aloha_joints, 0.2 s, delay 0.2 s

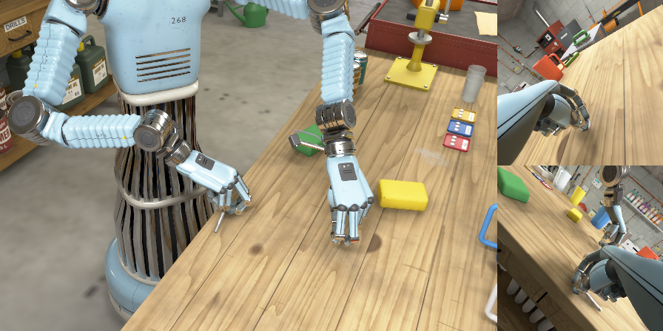R joints 37 38 -40 104 51 -56 0, 512 -2 21, -2 -3 -100, 61 79 -4, 2, tips 16 82 125, 25 101 127, 7 100 126, -10 65 58, -22 62 51. L joints 85 50 -104 69 -112 20 -132, 708 172 46, -5 1 -100, -97 25 5, 5, tips 16 -78 126, 26 -98 128, 6 -100 127, -9 -64 58, -22 -63 51. Torso joints 427. Camera 1307 -370 806, -70 37 -61, 44 90 4
[1.477, 0.871, -1.818, 1.203, -1.948, 0.344, -2.311, 0.04, 0.016, -0.078, 0.126, 0.026, -0.098, 0.128, 0.006, -0.100, 0.127, -0.009, -0.064, 0.058, -0.022, -0.063, 0.051, 0.650, 0.658, -0.697, 1.817, 0.896, -0.970, -0.002, 0.01, 0.016, 0.082, 0.125, 0.025, 0.101, 0.127, 0.007, 0.100, 0.126, -0.010, 0.065, 0.058, -0.022, 0.062, 0.051, 0.427]

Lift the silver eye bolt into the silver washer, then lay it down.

[1.477, 0.871, -1.818, 1.204, -1.949, 0.344, -2.310, 0.00, 0.017, -0.083, 0.125, 0.025, -0.093, 0.126, 0.007, -0.099, 0.127, -0.010, -0.063, 0.059, -0.022, -0.063, 0.050, 0.724, 0.622, -0.695, 1.767, 0.915, -1.004, 0.006, 0.00, 0.017, 0.088, 0.123, 0.025, 0.095, 0.125, 0.007, 0.097, 0.125, -0.010, 0.065, 0.058, -0.022, 0.062, 0.052, 0.427]
